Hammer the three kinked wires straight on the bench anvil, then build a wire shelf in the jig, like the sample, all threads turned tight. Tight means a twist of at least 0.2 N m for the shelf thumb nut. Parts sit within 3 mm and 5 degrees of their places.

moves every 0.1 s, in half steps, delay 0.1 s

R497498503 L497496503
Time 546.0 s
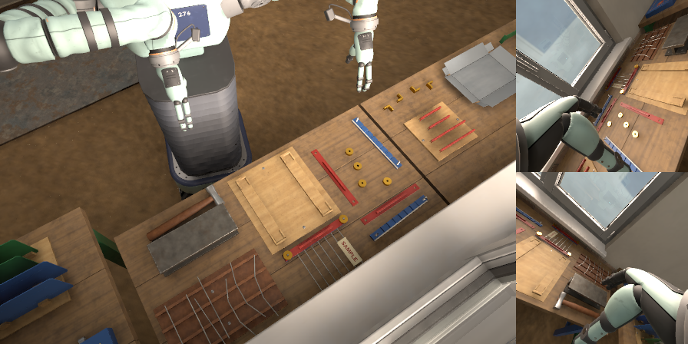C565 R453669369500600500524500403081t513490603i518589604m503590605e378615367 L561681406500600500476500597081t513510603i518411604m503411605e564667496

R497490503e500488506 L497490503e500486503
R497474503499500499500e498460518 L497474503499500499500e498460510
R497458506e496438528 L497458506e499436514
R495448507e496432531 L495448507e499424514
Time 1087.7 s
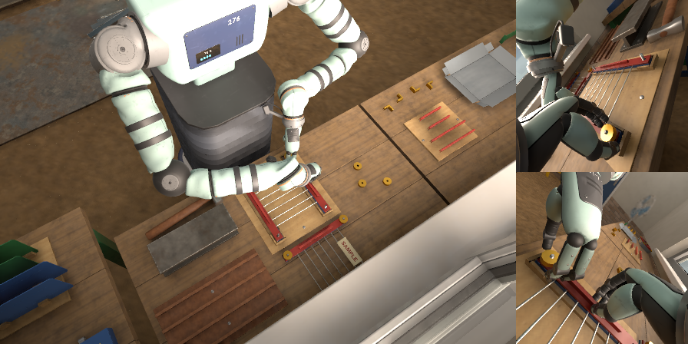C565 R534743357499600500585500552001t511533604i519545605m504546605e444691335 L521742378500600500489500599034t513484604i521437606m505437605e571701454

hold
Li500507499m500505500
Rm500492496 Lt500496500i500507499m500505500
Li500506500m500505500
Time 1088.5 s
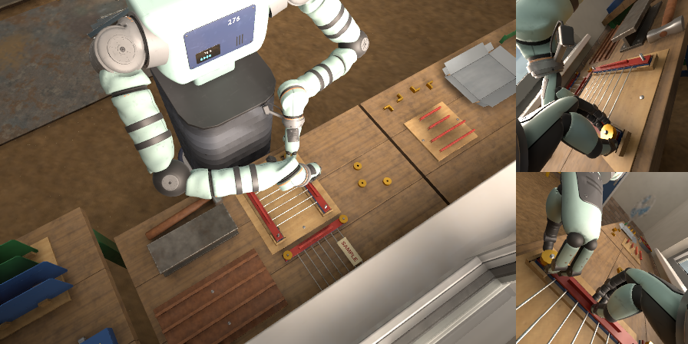C565 R534743357499600500585500552001t512533604i519545605m504546605e444691335 L521742378500600500489500599022t513480605i520445606m505445606e571701454

Lt502476492i498513496m499511495
L499498501500506500500m499511495
L500498500500522500500t502477492i498513496
L500498500500536500500
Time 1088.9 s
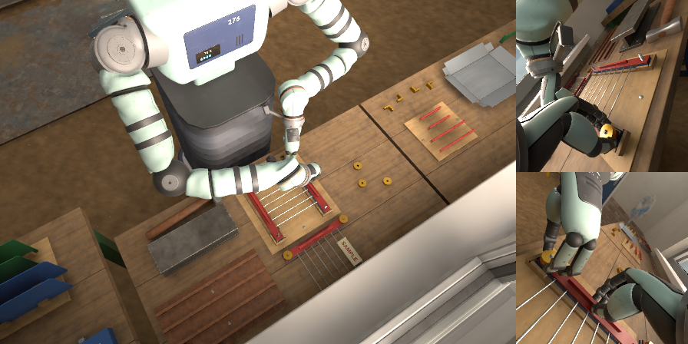C565 R534743357499600500585500552001t511533604i519545605m504546605e444691335 L521742378500600500491500600017t513477604i520447606m504447605e571700454

L499498501500546500500t501475491i498513495m500511495e549448480
L499498501500554500500t501472489i498515494m500512495
L499498499500556500500t502470486i497516493m500514493
L500498500500554500500t502469485i497516493m500515493
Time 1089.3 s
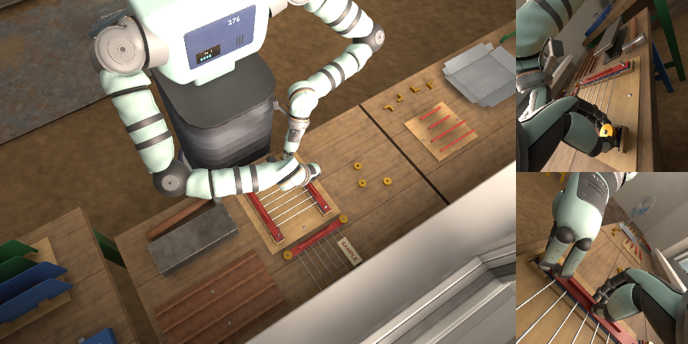C565 R534743357499600500585500552001t512532604i519545605m504546605e444691335 L521743378500600500524500597016t514476604i521448605m504447605e581690450

L500498500500554500500
L500498500501544501500t499470486i497517493
L499496499501522501500
L499496499500508500500
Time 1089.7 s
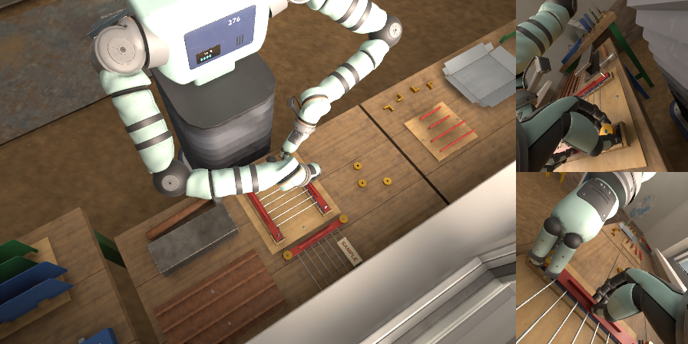C565 R534743357499600500585500552001t512532604i519545605m504546605e444691335 L521743378500600500558500581015t517475604i520448605m503448604e587678444

Lt496470486i499518493m502513494
L500498500500500500500
hold
Lt495470486i496517493
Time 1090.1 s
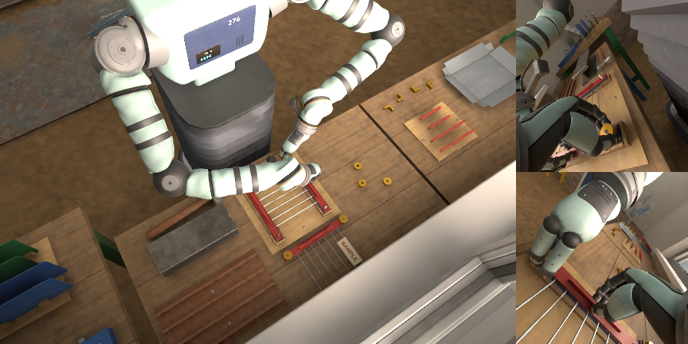C565 R534743357499600500585500552001t512532604i519545605m504546605e444691335 L521743378500600500561500579015t517476604i521448605m506448605e588677443

hold
hold
L497498500500522500500
L497498500500544500500
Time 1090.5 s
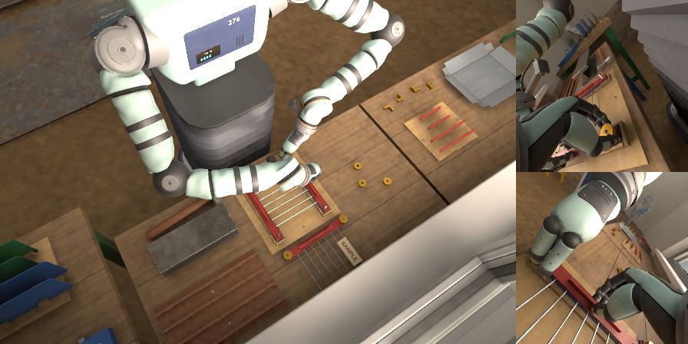C565 R534743357499600500585500552001t511532604i519545605m504546605e444691335 L521743378500600500563500578016t515476604i520448605m506447605e588675441

L499498499500550500500
L499496499500548500500
L499496499500530500500
Lt495470486m498514493
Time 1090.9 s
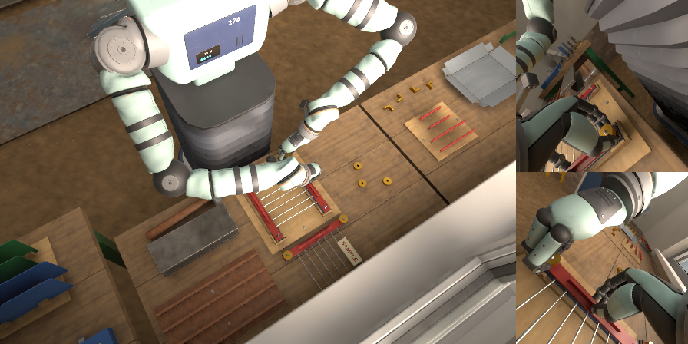C565 R534743357499600500585500552001t512532604i519545605m504546605e444691335 L521743378500600500585501553016t516476604i520448605m506447605e590665431

hold
hold
hold
hold
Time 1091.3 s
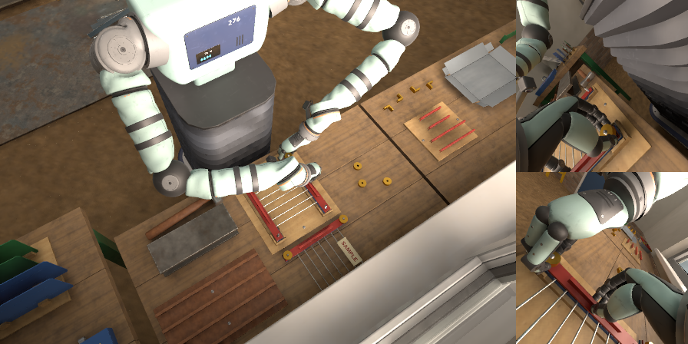C565 R534743357499600500585500552001t511532604i519545605m504546605e444691335 L521743378499600500586501551016t516476604i519448605m505448605e590665431

Lt494470486
hold
L499498499500512500500
L500498497500528500500t493470486i498516494
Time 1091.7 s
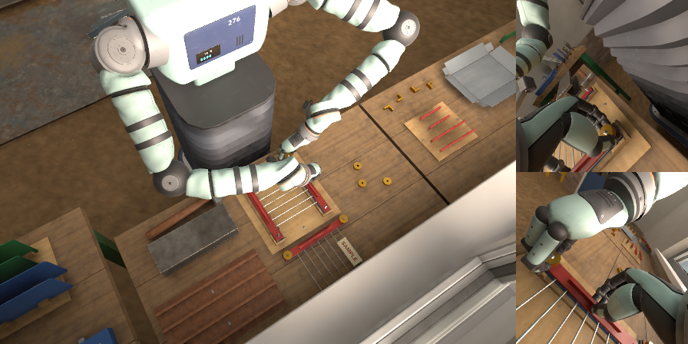C565 R534743357499600500585500552001t511532604i519545605m504546605e444691335 L521743378499600500586501550016t516476604i519448605m505448605e590664430

L500496497499540499500
L500498497499544499500
Rt502518493m500491495 L499498499500536500500
L499496499
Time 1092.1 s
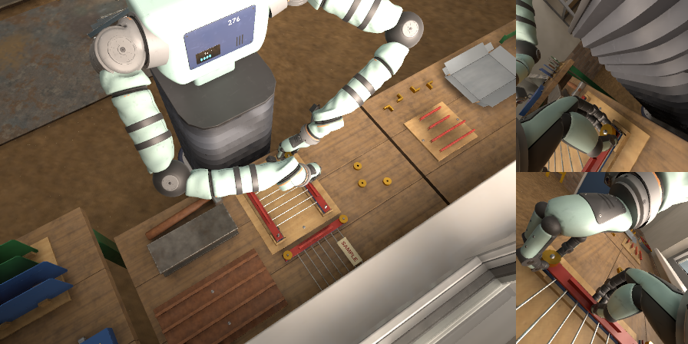C565 R534743357499600500585500552001t511532604i519545605m504546605e444691335 L521743378500600500597500525015t516476604i520448606m504448605e589660423

Lt491470486
hold
hold
hold
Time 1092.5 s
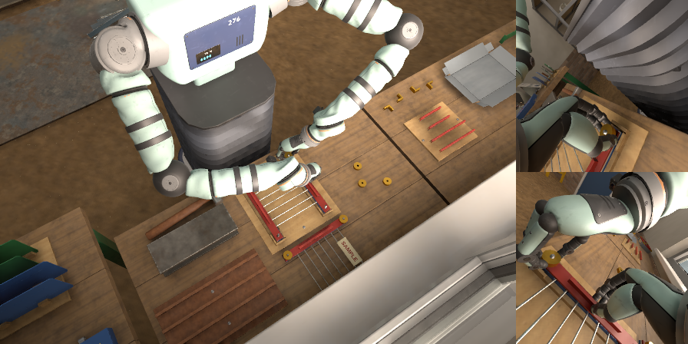C565 R534743357499600500585500552001t511532604i519545605m505546604e444691335 L521743378499600500598501521015t516476604i520447606m504448605e589660423

hold
Lt490470486
hold
hold
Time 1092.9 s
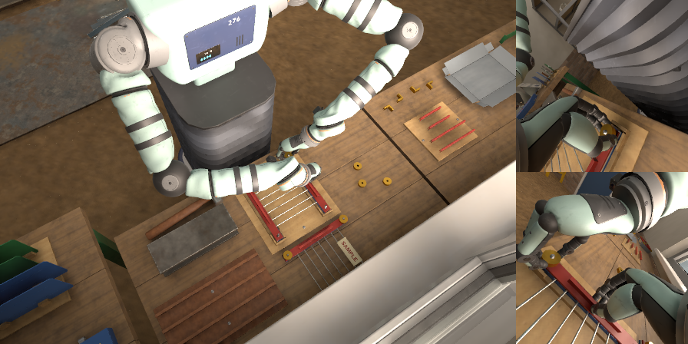C565 R534743357499600500585500552001t511532604i519545605m505546604e444691335 L521743378499600500598501521015t516476604i520447606m504448605e589660423

hold
Lt489470486
hold
hold
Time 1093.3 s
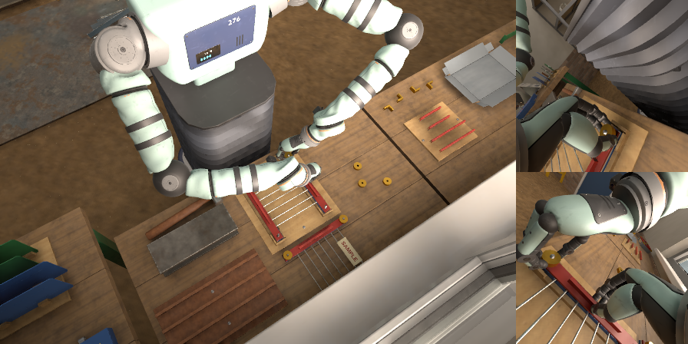C565 R534743357499600500585500552001t511532604i519545605m505546604e444691335 L521743378499600500598501521016t515476604i520448606m504448605e589660423

Lt493479492i498511496m500509496
Lt498495499i500503499m500502499
Lt500501500i500499500m500499500
Lt499501500i500499500m500499500
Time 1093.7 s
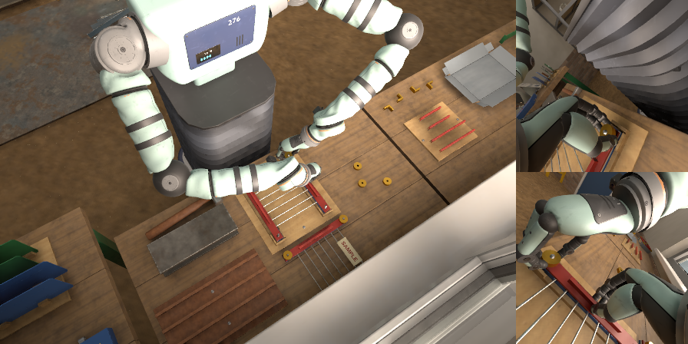C565 R534743357499600500585500552001t511532604i519545605m505546604e444691335 L521743378500600500598501521017t517477604i520446606m504447605e589660423

Lt498502500i500499500m500498500
Lt498502500i500498500m500498500
Lt497506500i500493500m500493500
Lt497507500i499492499m501493500
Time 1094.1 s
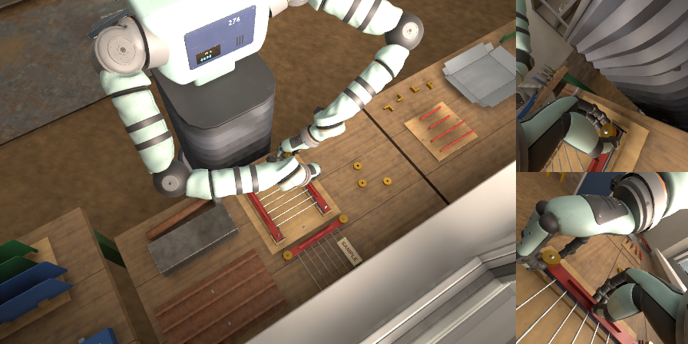C565 R534743357499600500585500552001t511532604i519545605m505546604e444691335 L521743378500600500598501521023t516480604i520444606m504444605e589660423

L497498500t497505500i500494499
Lt498502500i500498500
L499498501501490499500t499500500
L499498501501456499500t500499500e508502520
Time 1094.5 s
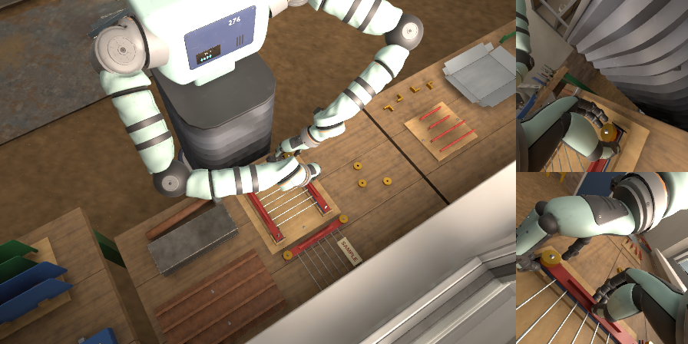C565 R534743357499600500585500552001t511532604i519545605m505546604e444691335 L521743378500600500598501520035t513485604i520437605m505438605e589660422

L497498503500426500500t500499500e510542564
L496498504500412500500
L499498501499404499500
L501496499497402500500
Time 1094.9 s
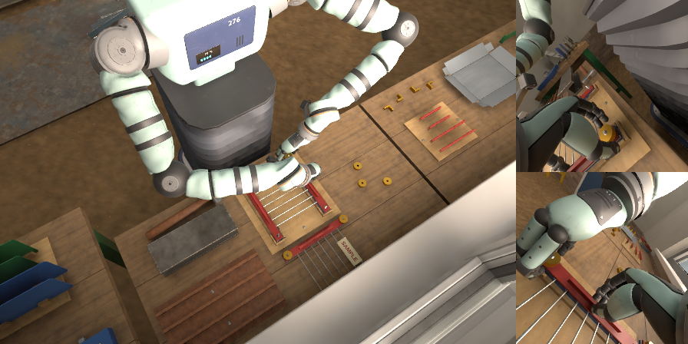C565 R534743357499600500585500552001t511532604i519545605m505546604e444691335 L520743378500600501578499563034t513484604i520437606m505438605e590669434

L501496499497402500500
L499498499499400499500
L499498499499408499500
L501498501499442499500
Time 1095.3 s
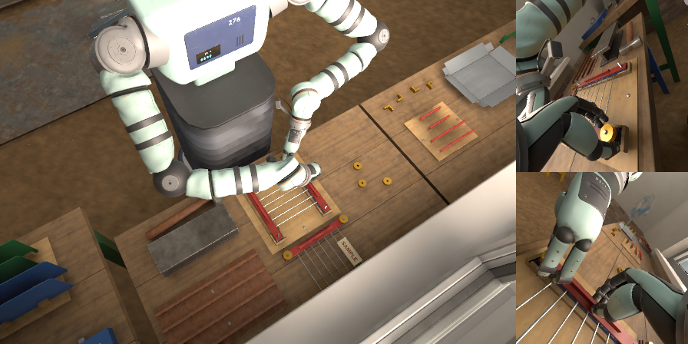C565 R534743357499600500585500552001t511532604i519545605m505546604e444691335 L521742378499600500514500599034t513484604i520437606m505438605e579692450

L500498503
hold
hold
hold
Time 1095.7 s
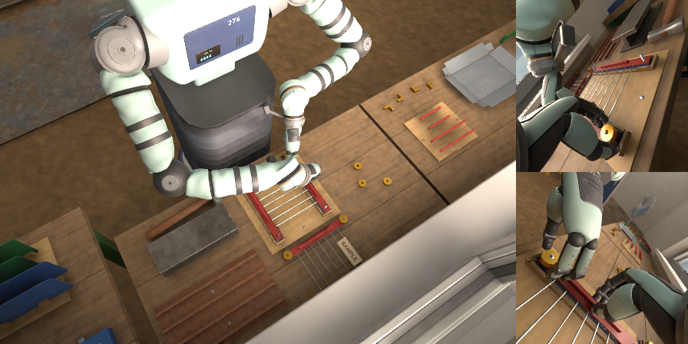C565 R534743357499600500585500552001t511532604i519545605m505546604e444691335 L521742378499600500489500599034t513484604i520437606m505438605e572699453

hold
hold
Lt500497500i500504500m500503500
Lt500495500i500506500m500505500
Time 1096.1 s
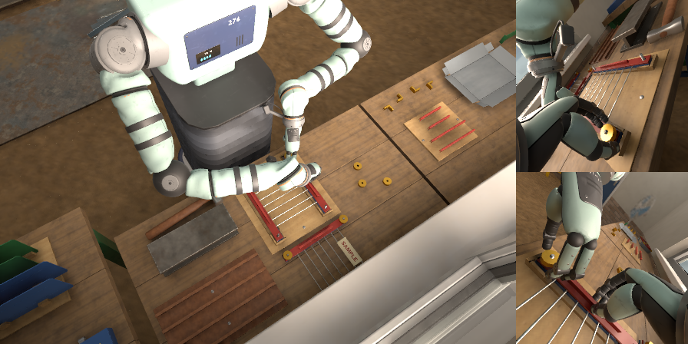C565 R534743357499600500585500552001t511532604i519545605m505546604e444691335 L521742378499600500489500599034t513484604i520437606m505438605e572699453

Li500506500
Lt500496500i500506500m500505500
Lt500496500i500506500m500505500
Lt500501500i500506500m500505500
